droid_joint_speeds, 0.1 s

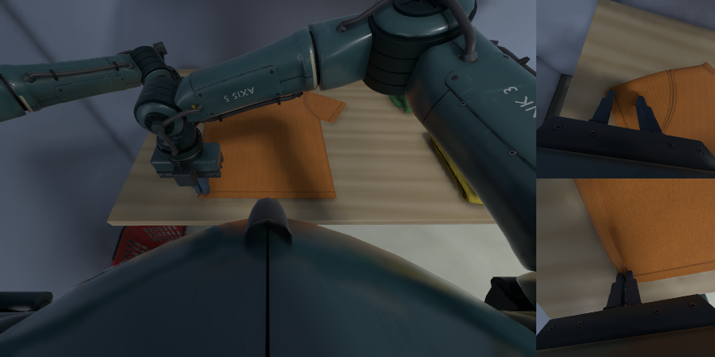R joints 99 -11 -105 86 -80 74 -86, 344 142 794, 1 1 -100, 1 -100 -1, 4. L joints 88 41 -101 83 60 -52 55, 653 236 798, 61 -1 -79, -1 -100 0, 38. Torso joints 263. Base. Head 0 55. Camera 101 0 1180, 57 0 -82, 0 -100 0

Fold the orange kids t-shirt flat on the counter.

[0.00, 0.00, 0.00, -0.01, 0.00, 0.00, -0.01, 1.00, -0.02, -0.01, 0.00, -0.02, -0.01, 0.02, 0.00, 0.67, 0.000, 0.000, 0.000, 0.00, 0.00, 0.00]
